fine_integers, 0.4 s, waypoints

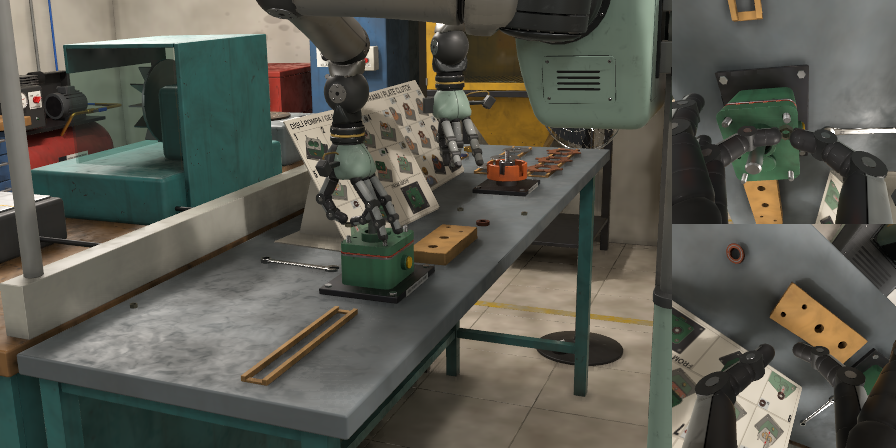R 405 -382 171, 0 0 -100, -64 77 1, 17, tips 0 -19 145, 23 102 129, 0 16 147, -23 102 130. L 463 -1 120, 1 0 -100, 99 -15 1, 7, tips 0 15 129, 23 -82 143, 0 -10 131, -23 -84 143. Base. Camera -183 1358 511, 43 -87 -25, -90 -44 -4
40550,-38154,17095,10646,-29543,-89,1746,0,-1866,14509,2303,10227,12930,0,1650,14679,-2303,10229,12951,46268,-65,12044,23809,20466,151,698,0,1462,12894,2303,-8203,14290,0,-1007,13057,-2303,-8353,14292,0,0,0

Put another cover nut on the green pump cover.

40570,-38146,17100,10648,-29543,-85,1802,0,-1925,14505,2303,10236,12921,0,1732,14677,-2303,10157,12968,46431,-36,11092,23822,20451,147,0,0,1252,12686,2303,-8170,14306,0,-611,12750,-2303,-8343,14299,2,13,3
